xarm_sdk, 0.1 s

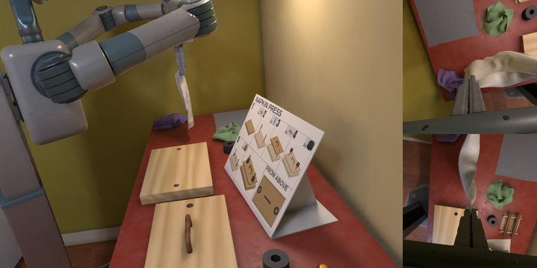R 582 45 332, 0 0 -100, 86 -51 0, 2. L 687 216 332, 0 0 -100, -59 -81 0, 1. Base. Camera -57 -1135 565, 47 81 -36, 83 -54 -14
right.set_servo_cartesian([582.0, 45.3, 332.2, -180.0, -0.1, 59.3])
right.set_gripper_position(12)
left.set_servo_cartesian([686.6, 215.8, 332.0, 179.9, 0.2, -36.3])
left.set_gripper_position(8)
base.move(0.0, 0.0, 0.0)

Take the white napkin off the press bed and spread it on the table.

right.set_servo_cartesian([581.9, 45.4, 332.1, -180.0, -0.1, 59.3])
right.set_gripper_position(0)
left.set_servo_cartesian([686.4, 215.6, 331.8, 179.9, 0.3, -35.8])
left.set_gripper_position(0)
base.move(0.1, 0.1, 0.0)
